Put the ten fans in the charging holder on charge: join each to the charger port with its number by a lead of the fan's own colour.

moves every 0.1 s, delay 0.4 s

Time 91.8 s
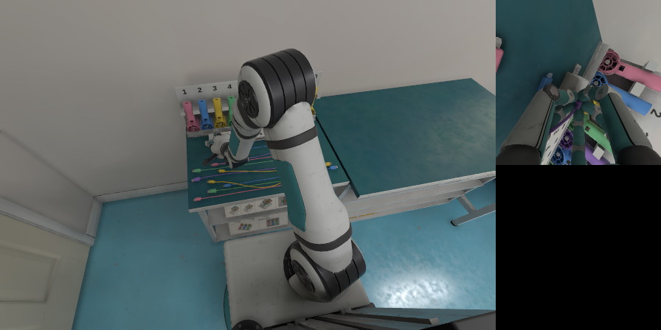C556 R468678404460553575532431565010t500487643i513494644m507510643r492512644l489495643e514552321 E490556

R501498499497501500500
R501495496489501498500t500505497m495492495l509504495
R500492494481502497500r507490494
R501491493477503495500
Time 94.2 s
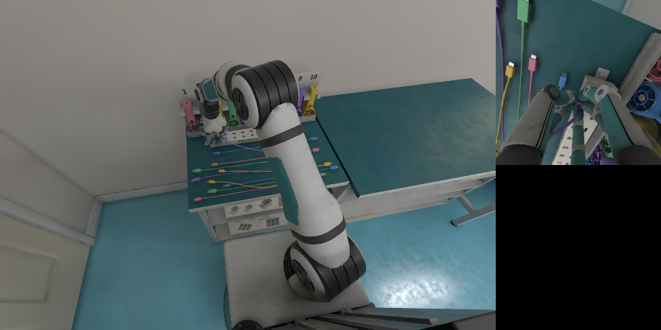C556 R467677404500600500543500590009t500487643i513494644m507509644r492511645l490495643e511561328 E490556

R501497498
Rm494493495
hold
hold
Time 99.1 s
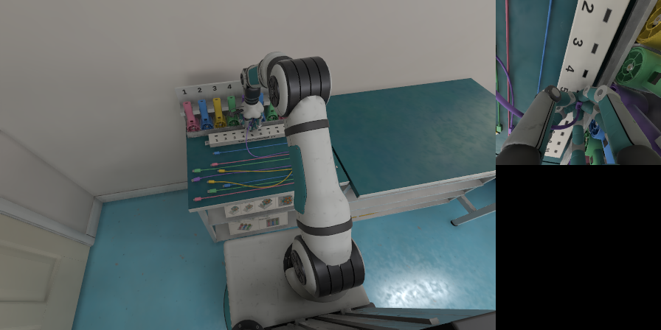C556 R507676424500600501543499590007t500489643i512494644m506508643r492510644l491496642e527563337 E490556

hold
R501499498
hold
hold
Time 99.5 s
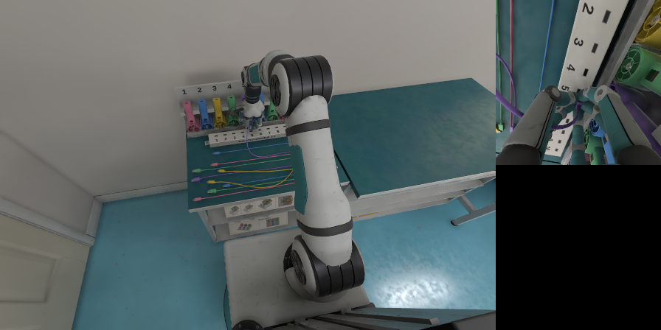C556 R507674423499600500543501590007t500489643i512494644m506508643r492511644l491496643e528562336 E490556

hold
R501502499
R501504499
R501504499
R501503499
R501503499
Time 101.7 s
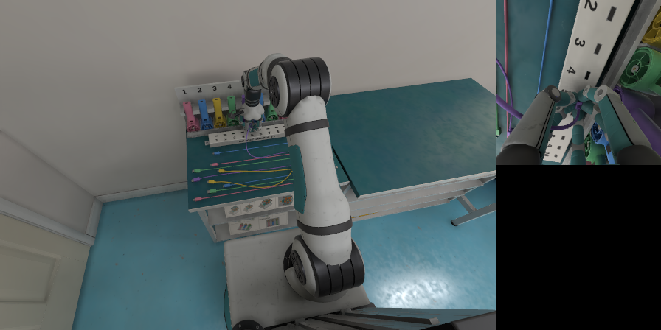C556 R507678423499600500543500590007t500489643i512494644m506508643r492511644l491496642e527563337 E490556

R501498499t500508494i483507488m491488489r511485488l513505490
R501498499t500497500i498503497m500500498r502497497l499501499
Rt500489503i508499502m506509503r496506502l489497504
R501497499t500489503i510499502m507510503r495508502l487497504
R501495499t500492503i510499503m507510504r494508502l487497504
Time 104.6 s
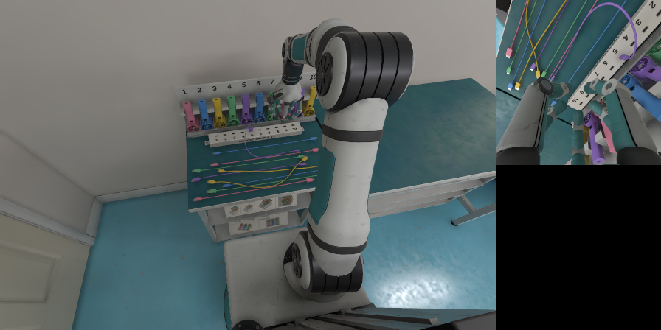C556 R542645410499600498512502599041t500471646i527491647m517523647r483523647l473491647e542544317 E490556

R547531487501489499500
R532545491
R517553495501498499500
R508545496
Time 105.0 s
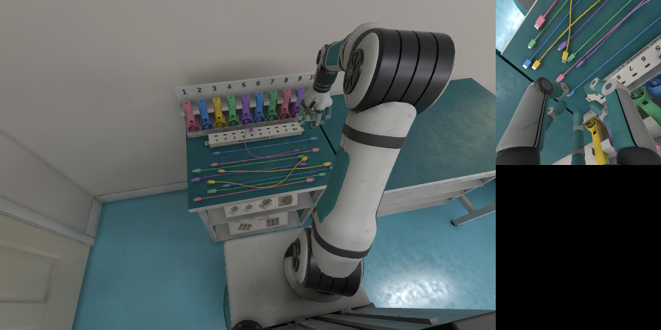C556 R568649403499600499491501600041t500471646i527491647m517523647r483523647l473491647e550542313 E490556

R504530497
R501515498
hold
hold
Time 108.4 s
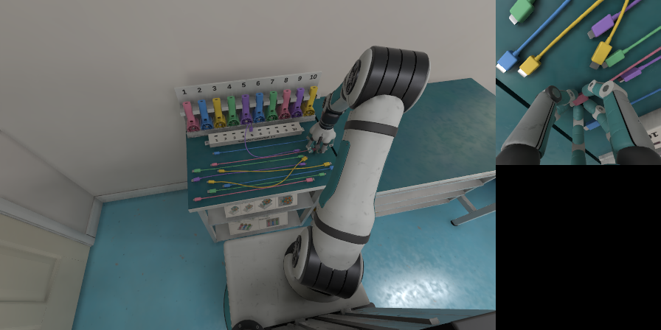C556 R581687400500600500483500599014t500486646i522492646m509513646r491513646l479493646e560554328 E490556

R497477499500496500500
R483476501503482499500
R469481503505467498500
R462487504506461497500
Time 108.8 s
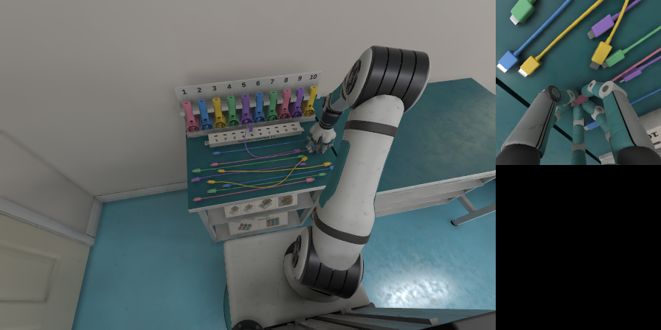C556 R581687399500600500483500599012t500486646i522492646m508513646r492512646l480494645e560554328 E490556

R461491505506460497500
R462492505506459497500
R463493505506459496500
R464494507507460495500
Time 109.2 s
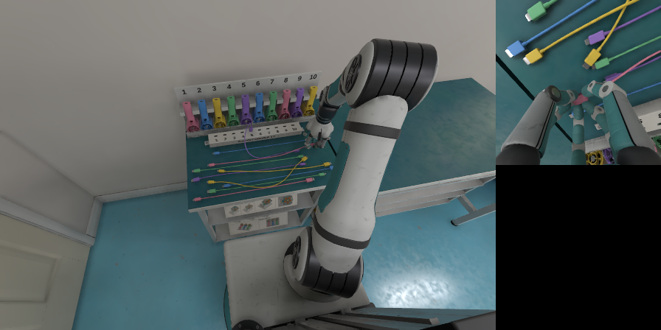C556 R574678400501600504458497591012t500486646i522492646m507513646r492512646l480494646e555548322 E490556

R468496511507461494500
R482501524506468495500
R498506536504478497500
R508508533502489499500
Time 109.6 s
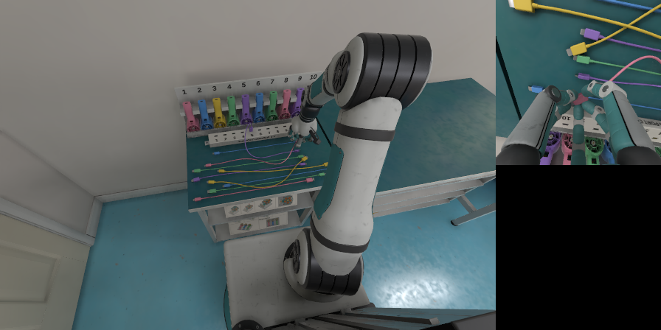C556 R557674403502599514413494548012t500486646i522492646m507513646r492512646l480494646e548544318 E490556

R511506523
R508502510501500500500
R503500502
R501499499501500500500
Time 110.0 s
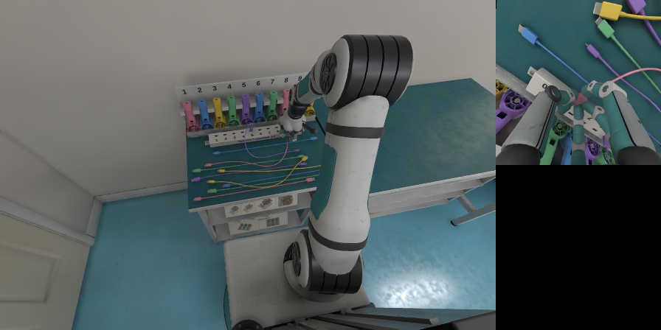C556 R549675414500597523400500502012t500486646i522492646m507513646r492512646l480494646e546547323 E490556

R500499499
hold
hold
hold
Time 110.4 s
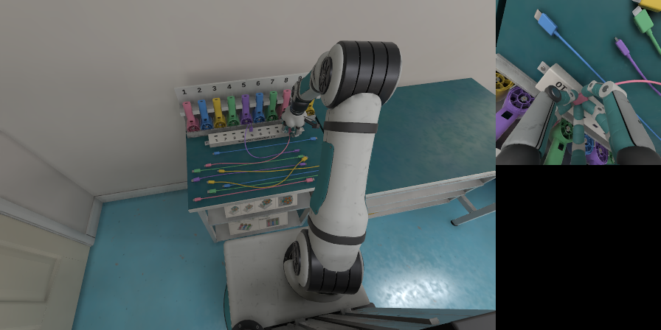C556 R552677420500597524400500499012t500486646i522492646m507513646r492512646l480494646e547551327 E490556

R501502503
R501505505
R501505504
R501503501m490484489r511484488
Rt500506495i487505493m495490493r506491492l511503493
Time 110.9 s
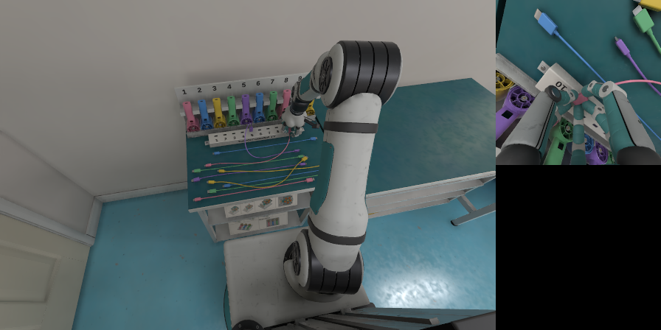C556 R552677420500597524400500499012t500486646i522492646m507513646r492512646l480494646e547551327 E490556

Rt500494499i498501498m503502498r497503498l500500498
R500499499t500487501i506499501m510511501r491512501l492497501
Rt500485502i507498501m511512502r490513502l491497502
Ri508498501m510511502r492511502l492497502
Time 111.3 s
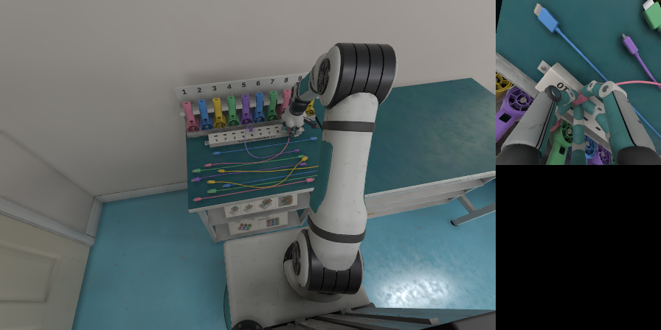C556 R552679422500597524400500499012t500486646i522492646m507513646r492512646l480494646e547553329 E490556

Ri504499500m504505501r496505501l496499501
Rt500499500i501500500m503503501l499500500
Rm500500501
Rm499500500
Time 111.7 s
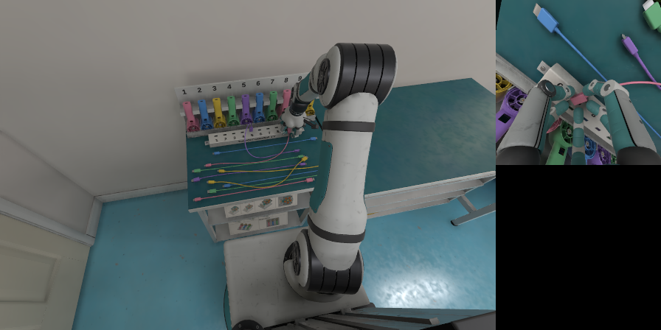C556 R552679422500597524400500499034t500474646i525492646m514520646r486520646l474492646e547553329 E490556

Rm499499500
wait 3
R500496499
R500491499
R501485499
R502479495
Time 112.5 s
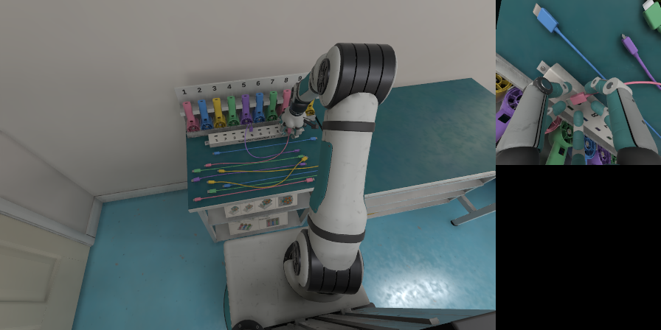C556 R552679422500597524400500499044t500470647i529491647m518524647r482525647l471491647e547553329 E490556

R502476491
R502483493
R501494497
hold
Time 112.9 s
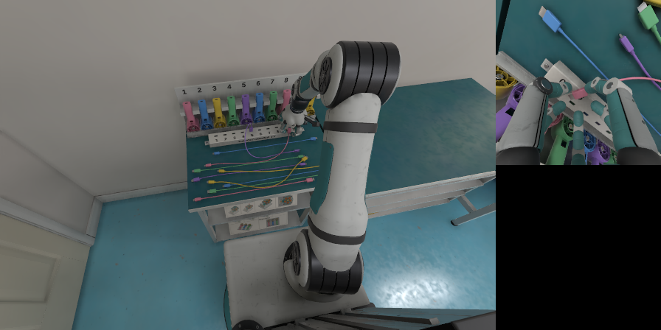C556 R552675422500597524400500499044t500470647i529491647m518524647r482525647l471491647e547551327 E490556

hold
hold
R500502497507499501500t500503500i498500500m499498500r501498500l502501500
R500505495514497501500t500502500i499500500r501499500l501500500
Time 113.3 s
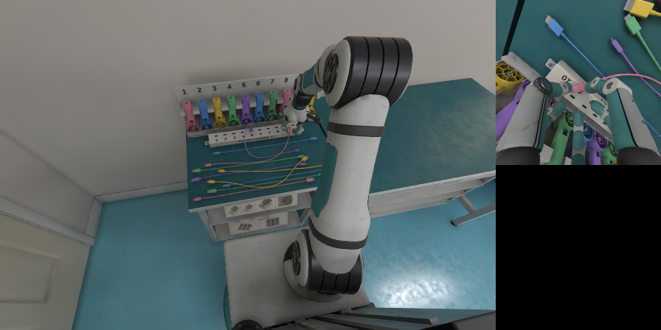C556 R552669420500597524400500499044t500470647i529491647m518524647r482525647l471491647e547547323 E490556

R501506495516497499500t500505498i494502498m496495498r504495498l506502498
R500506496515498497500t500502500i499501500m499499500r501499500l502500500
R498507496515498496500t500501500m499499500r501499500l501500500
R500507496514499495500t500504499i495502498m496495498r503495498l505502498
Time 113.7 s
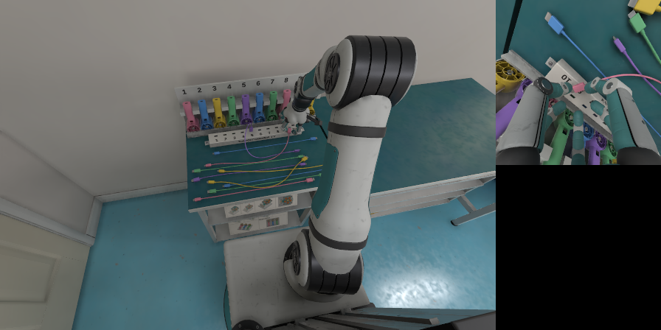C556 R552670419499595531400499498042t500471647i528491647m517524647r482524647l472491647e547547321 E490556

R501507497513499495500t500501500i499500500m500499500r501499500l501500500
R500508498512499495500t500499501m501501501r500500501
R499508499512499495500m502502501
R500507499512498495500t500499500
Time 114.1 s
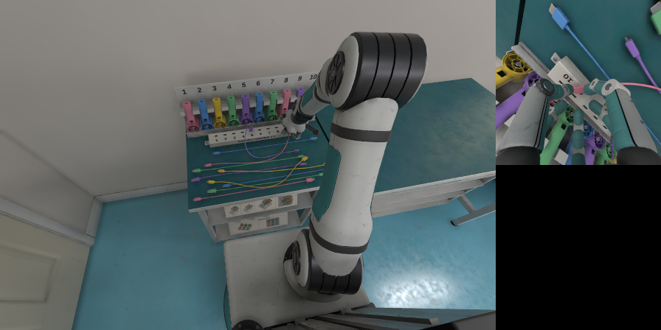C556 R552673418502586552400505494037t500474647i526492646m516521646r484522646l474492646e546544318 E490556

R500508499511498494500
R499509500510499492500
R500510500507500494500
R500510500
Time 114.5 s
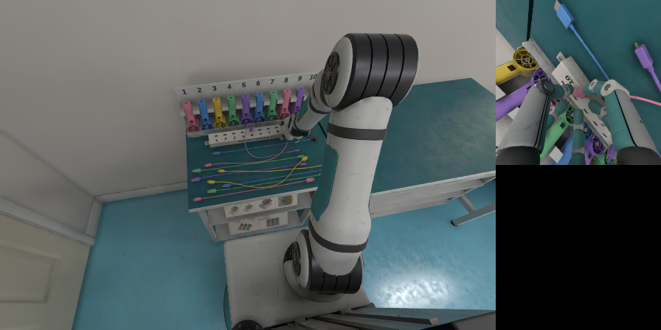C556 R552676419507574567401514495036t500474647i524492646m515521647r485521647l476492646e545545319 E490556

R501509499501500500500
R501507499501500500500m499500500r501499499
R501505499501500500500
R501503501503500499500t500503499i496501499m497496498r507497498l504502498
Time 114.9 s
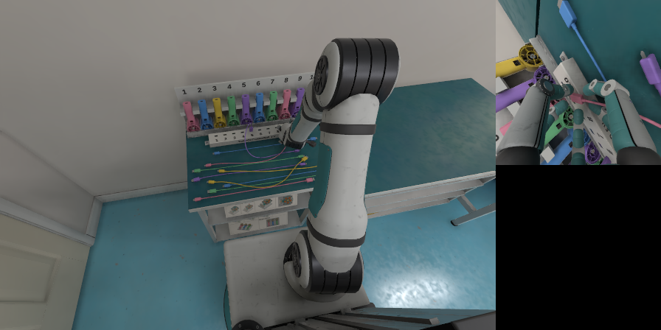C556 R552680419512565575403523495036t500474646i525492646m516521646r485521647l476492646e544549324 E490556

R502502501504500499500t500507497i492503496m494492496r510493496l509503496
R502501502504501499500t500509496i488504494m492490494r512491494l512504494
R502500502504501499500t500506497i492503496r510493495l508503496
R501500502504500499500t500502499i497501499m495497498r507497497l504501499
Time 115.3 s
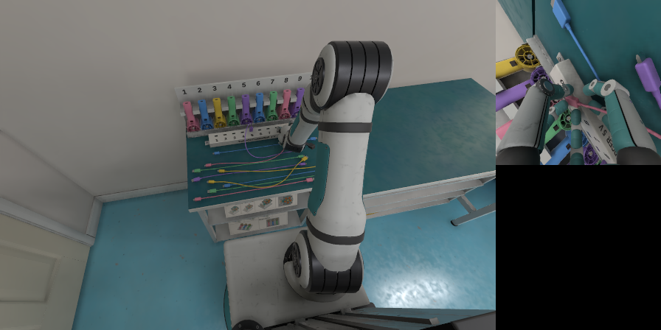C556 R551682419512563577403524496036t500474646i525492646m515521646r481519646l476492646e544551327 E490556

R501500502504500499500t500498501i503499502m498502501r502502501l499500501
R501499503505500500500t500499501i501499501m497502501r503501500l501500500
Rt500499501i502499501m498503501r502502501l500500501
Rt500501500i499500500m497502501r503501500l501500500
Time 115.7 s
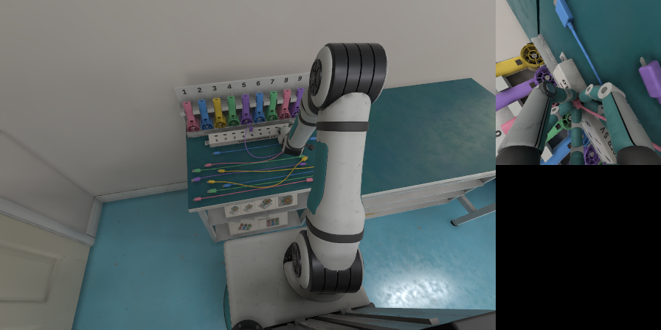C556 R552682420513558581403525498017t500482643i515495641m512511642r488511642l484495642e543552329 E490556

Rt500502500i498501500m496500501r504499500l502501500
Rt500503499i497501499m495499500r504498499l504501498
Rt500503499i496502498m494498499r505497498l505502498
R501500500500500500500t500504498i494502497m492497498r506496497l506502497
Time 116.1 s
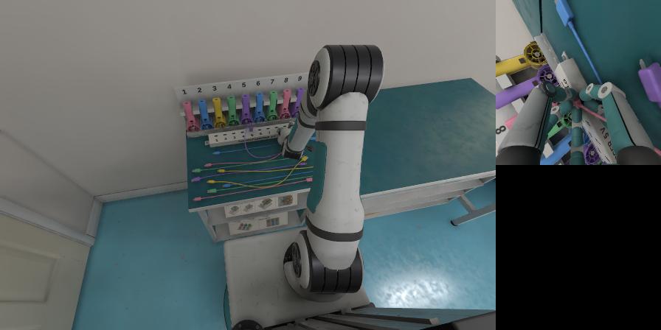C556 R552682420513554583403526498018t500481644i516495643m513511642r489511642l484495643e543554331 E490556

Rt500505498i494502497m491496497r507495496l507502497
R501500500i494502497r507495496
Ri495502498m494498498
Rr506494496l507502496
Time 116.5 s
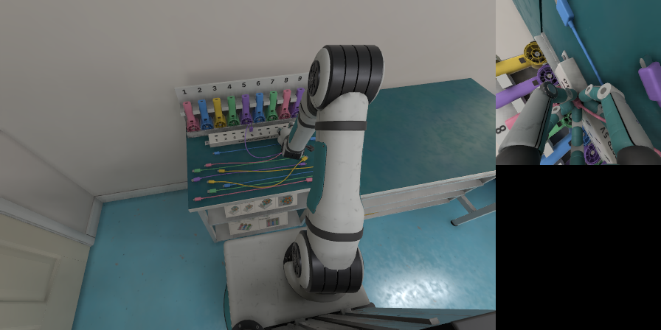C556 R552682420513554583403526498016t500483643i514495642m513510642r489511643l486495643e543554331 E490556

R501500501
R501501503
R502501506500501500500
hold
R502500506
R502499505r505494496
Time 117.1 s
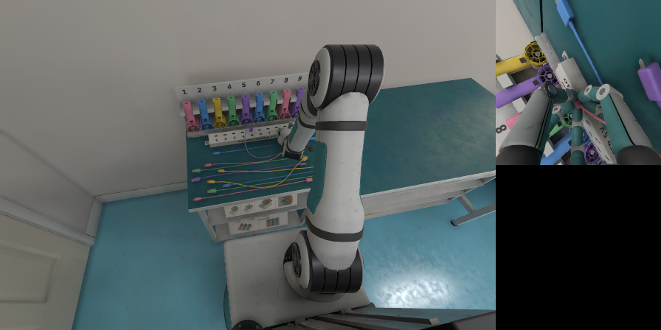C556 R551682420513554583403526498013t500484644i513495642m510508642r490510643l486495643e543553330 E490556

R502498505
R502497505
R502495505
R502492505
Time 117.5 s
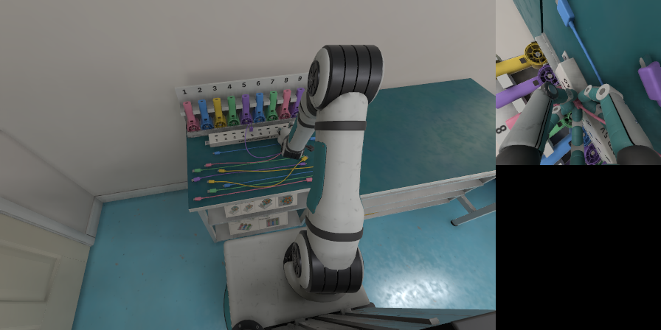C556 R552682420513554583403526499013t500484644i513495642m511508641r490510643l486495643e543554331 E490556

R501489505i495502497r503493496
Rl503501498
R500494504l503501499
Rt500501499i500501500m499501500r500496498l499500500
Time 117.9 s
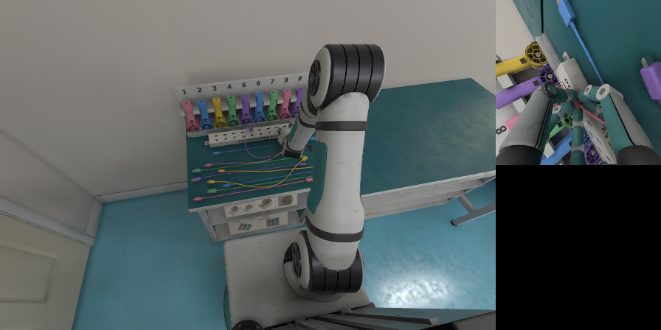C556 R552681420514554583403526499013t500484644i513495643m512508641r491510643l487496642e543553330 E490556

R501499499i501500500l499500500
Rt500502499m501500500
Rt500503499i499500500l501501500
Ri498501499m501499500r502496498
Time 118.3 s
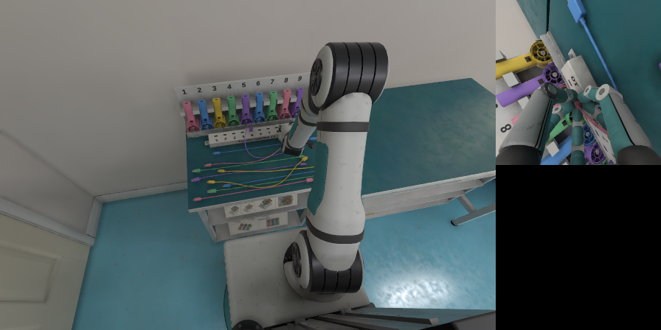C556 R552679421514554583403526499011t500484644i512495642m508508641r491510643l488496642e543552328 E490556

hold
R501499499i498501499m497500500l502502499
R502497496493498501500t500503499r502495498
R503494493484496503500l502501500
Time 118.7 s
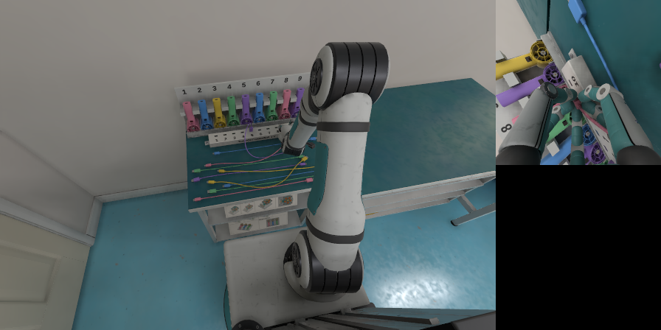C556 R552679421514554583403526499013t500483644i513495642m509509642r490510643l487495642e543552328 E490556

R504491492478494502500t500504498i497501499m498497499r503493496l503502499
R504492491474492501500t500505497i495502497m497495497r505492494l505502497
R505493493476493500500t500506497i493502497m496495497r508493495l508503496
R503495497482495500500
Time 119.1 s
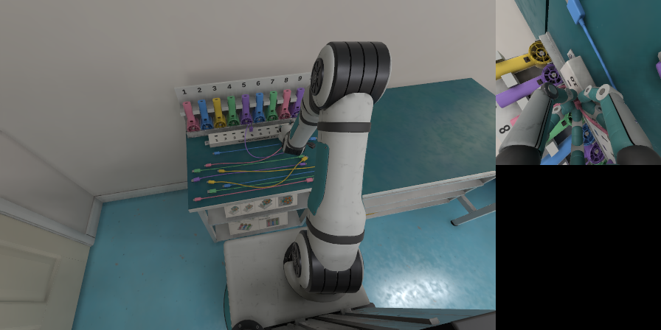C556 R552679420512557581403525497013t500483644i513496642m508510642r490510643l487496643e544550326 E490556

R500498499486495501500t500505498i496502498m497497498r506495496l505502497
R500499499487495501500t500503499i498501499m498499499r504496498l503501499
R501499499485495500500
R501500501479493499500m498498499
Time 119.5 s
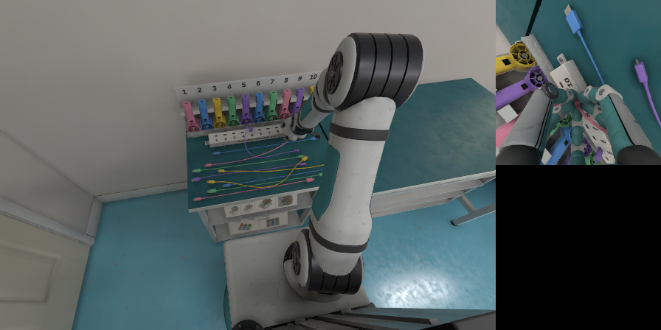C556 R553676417504582558404519480011t500484644i512496642m507509642r491510643l488496643e547544319 E490556

R501501503474491499500t500504499l504501498
R501502503475491499500t500505498i496501498m496496498r505494496l505502497
R500501502480491498500t500506497i494502497m495495497r506492495l507502496
R499500503488494499500i495502498m496496498r506493496l506502497
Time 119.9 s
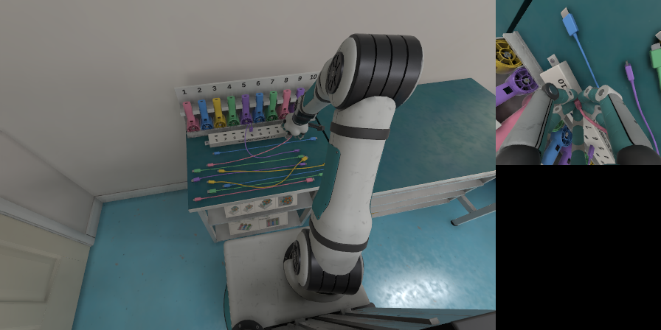C556 R553676416500592539406513469012t500484644i512496643m508509643r491511644l488496643e547546320 E490556

R499500506t500504498i497501499m497497498r505495497l504501498
R499500508499500500500
R498499509t500505498i496501498r505494496
R499499507
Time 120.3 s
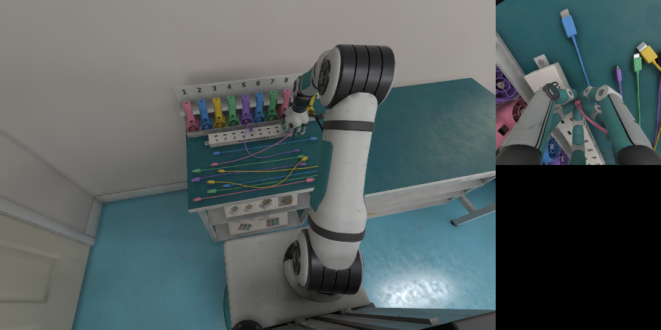C556 R553677416500600504411502454011t500484645i512496643m507509643r491511644l488496643e548555331 E490556

R500499505
R500499503t500506497m497496497l506502497
R500499501t500507497i494502497m496495497r506492495l507502496
R500498499t500508496i493503496m495494496r506490494l509503495
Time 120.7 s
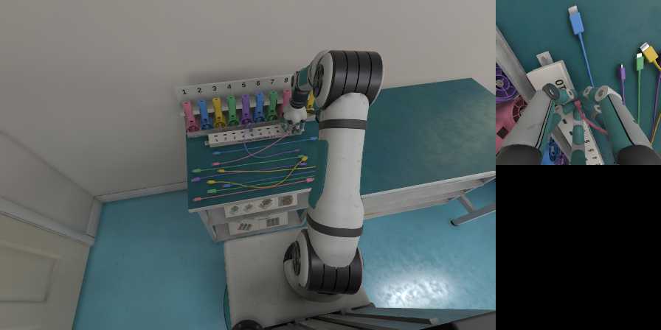C556 R553678420500600500412500452011t500484645i512496643m507509643r492511645l488496644e547559335 E490556

R501497497i492503496m494493496r507490493
R501498497t500508496r507489493l509503495
Rt500506497i496501498m497496498r505493496l505502497
Rr504493496
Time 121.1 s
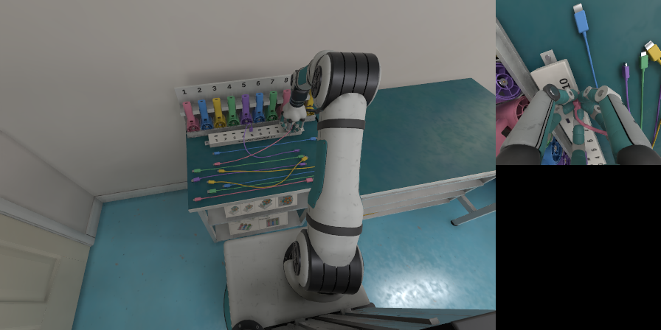C556 R553678421500600500412500452010t500485645i511496643m507509643r493511645l488496644e547560336 E490556

hold
R500498499i495502497m496495497r505492495l507502497
R500487499t500511494i489504493m492490492r509487490l513504492
R500473498t500513493i486505491m491488490r511484488l515505490
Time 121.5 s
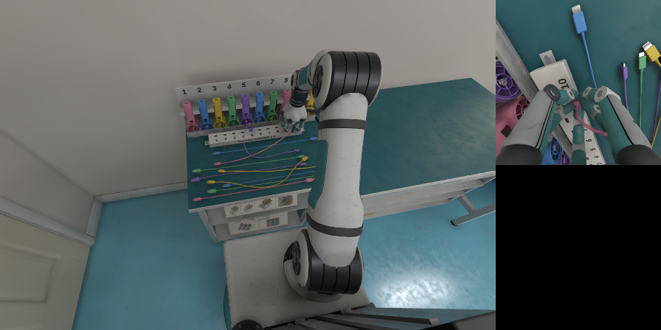C556 R553677420500600500412500452010t500485645i511496643m507508644r493511645l489496644e547559335 E490556

R500457497
R497446497
R483447497499500500500t500515491i484505489m489486489r512482486l517505488
R465457496498499500500t500517490i482506487m488484487r513480484l520506486
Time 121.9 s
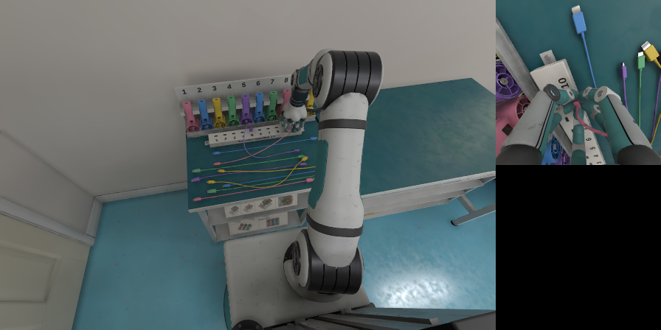C556 R553675420500600500412500452010t500485645i511496643m507508644r493511645l489497644e547558334 E490556

R451471495t500518488i480507484m486482484r515478481l522507483
R444484494498500500500
R441493494498500500500t500517489i481506486m488484485r514479483l521506485
R440497495499499500500
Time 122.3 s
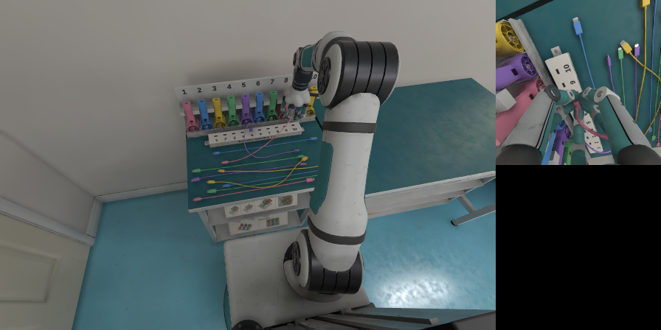C556 R549654419500600500412500452009t500486645i510496643m506508643r493511645l489497644e545550326 E490556

R440498495t500513492i486505491m491488490r510484488l516505490
R441498494t500512493i487505492m491489491r510485489l515504491
R441497494500500500500
R441497494
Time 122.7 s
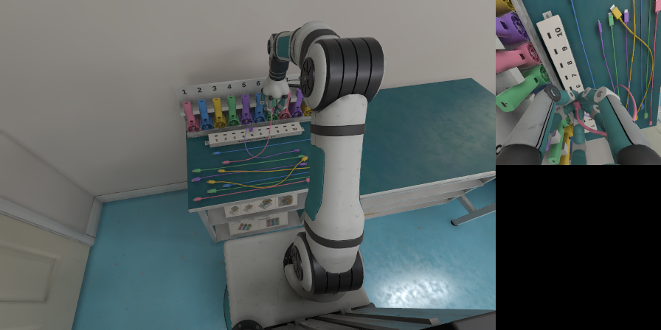C556 R526646417501600498412499452008t500486645i509497643m506508643r493511645l489497643e537548324 E490556

R441500495501500501500
R442504495502500501500
R448516496502501501500i487505491l515505490
R456531498t500514492i485505490m490487490r511483487l516505489
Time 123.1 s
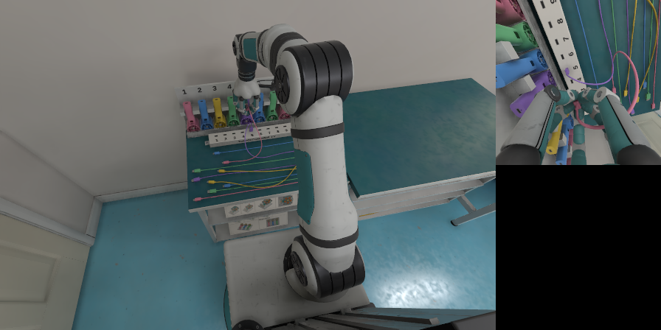C556 R499645415502600497413500451009t500486645i510496643m506508643r493511645l489497644e527551324 E490556

R472545501t500516491i483506488m489485488r513481485l519506487
R489554502501500501500t500518489i480507485m487483485r514479482l521507484
R499548502t500519488i479507484m486482484r515478481l523507483
R502534501
